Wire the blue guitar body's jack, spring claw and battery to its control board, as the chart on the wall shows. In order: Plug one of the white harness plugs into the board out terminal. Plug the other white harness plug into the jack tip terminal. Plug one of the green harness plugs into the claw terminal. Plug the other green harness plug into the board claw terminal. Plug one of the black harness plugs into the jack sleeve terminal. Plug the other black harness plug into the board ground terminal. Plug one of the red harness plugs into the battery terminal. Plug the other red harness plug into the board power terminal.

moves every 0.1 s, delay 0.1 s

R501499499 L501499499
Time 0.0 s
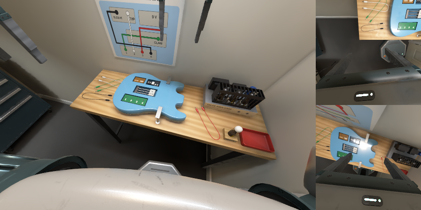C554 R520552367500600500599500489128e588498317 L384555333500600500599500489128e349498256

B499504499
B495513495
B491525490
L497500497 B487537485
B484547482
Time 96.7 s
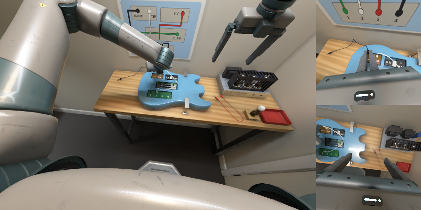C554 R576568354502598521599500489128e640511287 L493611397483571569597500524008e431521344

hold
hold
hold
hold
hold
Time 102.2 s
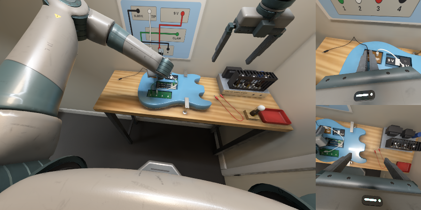C554 R576567354502598521599500489128e640511287 L493618398483569571597500523008e433527346

hold
hold
L499497499
hold
hold
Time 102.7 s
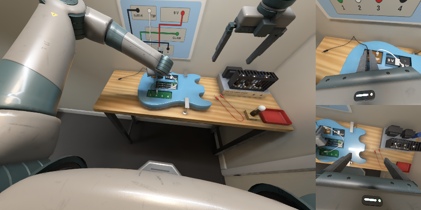C554 R576567354502598521599500489128e640510286 L493618397484570569597500523008e432526345

L499498499501500500510
L499497497501500500509
L501492489
L503485480
L505475473e505480495
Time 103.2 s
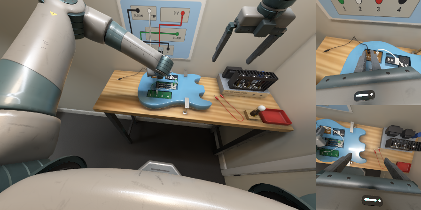C554 R576567354502598521599500489128e640510287 L494616394484570570597500523017e432525345

L505466471499500501509
L503463475496502505500
L499465481492504510500
L492473487486508516500
L484480492480511521500
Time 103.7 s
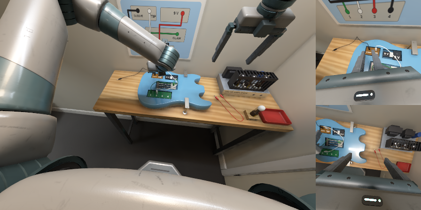C554 R576567354502598521599500489128e640510287 L495603385480573565598511518026e434513342

L477486494476514524500
L470490494474516524500
L464493494473517523500e490490495
L459495494472518521500
L455496494471518520500
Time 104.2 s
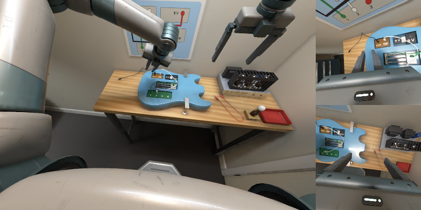C554 R576567354502598521599500489128e640510287 L483599383466584542589543487026e430507339

L453498493470518518500
L452501493469518516500
L451503493468519515500
L452505493468519513500
L454506493467519511500e489517505
